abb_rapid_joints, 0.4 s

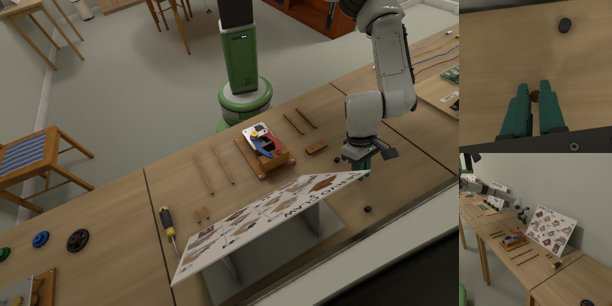R joints -64 74 107 73 -62 -52 135, 880 247 42, 36 15 -92, 40 -92 0, 14. Torso joints 501. Base. Camera 1150 -99 648, -58 -6 -81, 11 98 -15
MoveAbsJ [-64.5,74.1,107.3,72.9,-62.0,-51.7,135.1], vmax, fine, tool0;
g_MoveTo 14.0;
Set_torso [500.5];
Set_base [0.0,0.0,0.0];

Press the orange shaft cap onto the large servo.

MoveAbsJ [-68.2,78.7,109.0,94.4,-55.7,-59.5,118.6], vmax, fine, tool0;
g_MoveTo 0.0;
Set_torso [499.6];
Set_base [0.0,0.2,0.0];
